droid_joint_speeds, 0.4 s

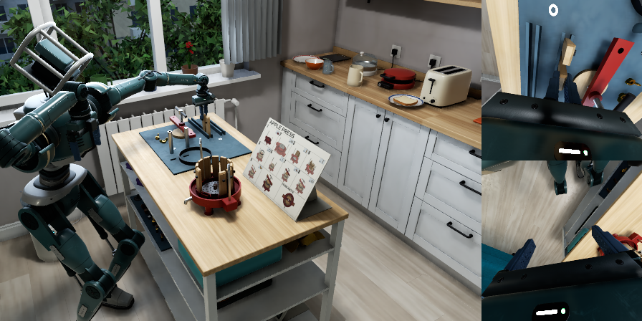R joints 127 48 -82 131 -47 99 -92, 249 -151 360, -1 0 -100, -1 100 0, 110. L joints 102 78 -123 36 -70 79 -89, 329 750 121, 1 0 -100, -69 -72 0, 11. Torso joints 377. Base. Camera 1092 -1186 1000, -24 84 -49, 96 27 -1

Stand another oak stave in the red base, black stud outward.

[0.00, 0.00, 0.00, 0.00, 0.00, 0.00, 0.00, 0.00, 0.58, 0.01, 0.15, 0.01, -0.54, 0.49, 0.04, 1.00, 0.000, 0.000, 0.000, 0.000]
